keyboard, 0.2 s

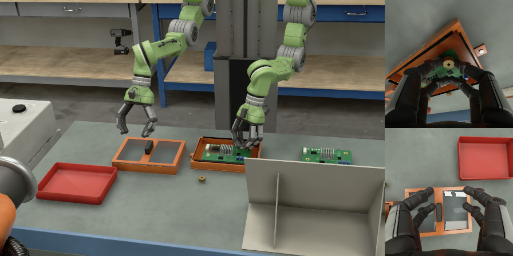R -227 781 1338, -18 89 -43, -97 -9 23, 55, tips 19 -36 146, 18 36 147, -18 36 146, -18 -36 146. L 129 873 1368, -25 94 -22, 66 0 -75, 15, tips 18 15 146, 18 -16 146, -18 -4 142, -18 6 142. Base. Camera 917, -3 50 86, 100 5 0

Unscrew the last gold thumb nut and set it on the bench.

L> d6 s3 q22 x15 thumb 0 3 2 index 0 -3 2 middle 0 -3 1 ring 0 3 2
